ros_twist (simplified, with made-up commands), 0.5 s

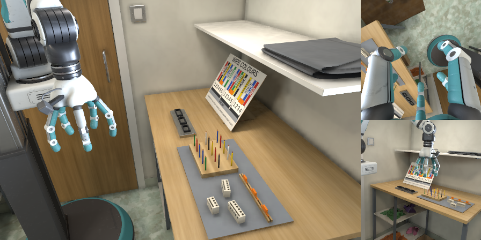R 165 -492 312, 0 0 -100, 0 100 0, 90, tips 0 -59 149, 66 -22 151, 29 40 150, -29 40 150, -66 -22 151. Base. Camera 157 -1085 630, 37 80 -48, 90 -44 -4

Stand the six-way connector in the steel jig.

twist: {linear: {x: 0.000, y: 0.000, z: 0.000}, angular: {x: 0.00, y: 0.00, z: 0.00}}
gripper: {position: 0.076}
thumb: {thumb_x: 0.000, thumb_y: 0.007, thumb_z: -0.002}
index: {index_x: -0.024, index_y: 0.009, index_z: -0.006}
middle: {middle_x: -0.005, middle_y: -0.005, middle_z: -0.003}
ring: {ring_x: 0.005, ring_y: -0.005, ring_z: -0.003}
little: {little_x: 0.024, little_y: 0.009, little_z: -0.006}
cmd_vel: {linear: {x: 0.000, y: 0.000}, angular: {z: 0.000}}
